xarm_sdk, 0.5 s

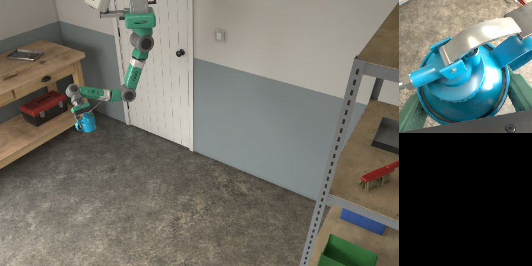R 381 259 337, -32 58 -74, 88 48 0, 79. Base. Camera 65 2261 1607, -16 -80 -57, -98 19 1
arm.set_servo_cartesian([381.4, 259.4, 336.8, 179.9, -41.8, 118.9])
arm.set_gripper_position(612)
base.move(0.0, 0.0, 0.0)

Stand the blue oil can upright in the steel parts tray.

arm.set_servo_cartesian([381.7, 259.4, 374.1, 179.9, -41.9, 118.9])
arm.set_gripper_position(535)
base.move(0.0, 0.1, 0.0)
